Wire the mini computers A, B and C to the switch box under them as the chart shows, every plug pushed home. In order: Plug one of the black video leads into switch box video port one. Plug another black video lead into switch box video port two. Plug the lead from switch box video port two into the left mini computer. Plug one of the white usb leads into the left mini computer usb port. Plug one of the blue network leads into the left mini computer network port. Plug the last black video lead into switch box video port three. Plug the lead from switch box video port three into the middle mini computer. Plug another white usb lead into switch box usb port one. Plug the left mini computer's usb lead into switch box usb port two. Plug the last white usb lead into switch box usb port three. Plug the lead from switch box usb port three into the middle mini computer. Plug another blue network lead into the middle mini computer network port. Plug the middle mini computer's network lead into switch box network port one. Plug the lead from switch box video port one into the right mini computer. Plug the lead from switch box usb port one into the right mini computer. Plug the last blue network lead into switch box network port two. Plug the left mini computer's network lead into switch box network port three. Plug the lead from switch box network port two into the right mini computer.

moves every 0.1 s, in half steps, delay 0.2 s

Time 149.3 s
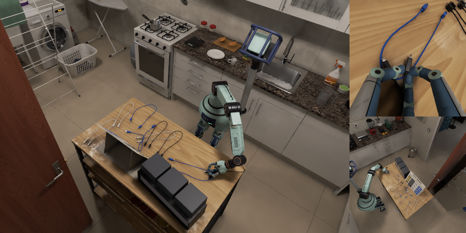C547 R590896484432572509515501599004t500487644i504507642m495507643e622803550

hold
hold
hold
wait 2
R500512500
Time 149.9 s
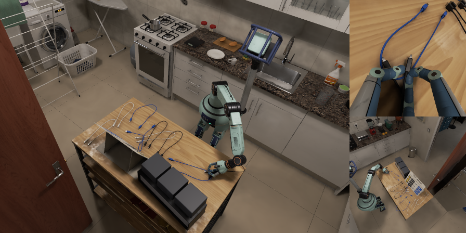C547 R590896484432572509515502599004t500487644i504508642m495507643e622803550

R500506500
R500496500
R500476500
R500458500t500517491i484486487m518486486
R500464503t500513494i490489492m512490491
hold
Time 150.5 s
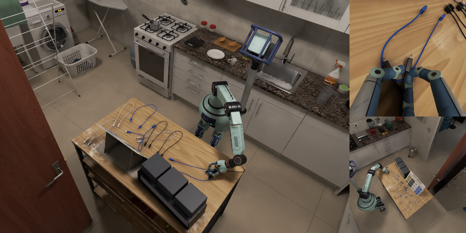C547 R590893484432572510515500599004t500486644i504507642m495506643e622802550

Rm513490490
hold
R500498500t500515493
R500488500
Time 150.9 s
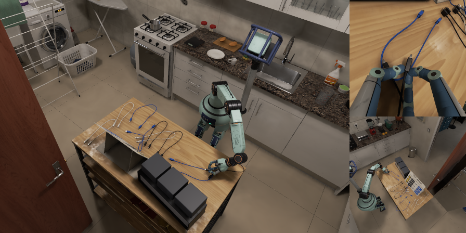C547 R590890484432572510515500599005t500485645i504507642m495506643e622799551

R500478500
R500464500497500500500i489489491
R500454500494500499500t500515492
R500450500493500498500m514489490
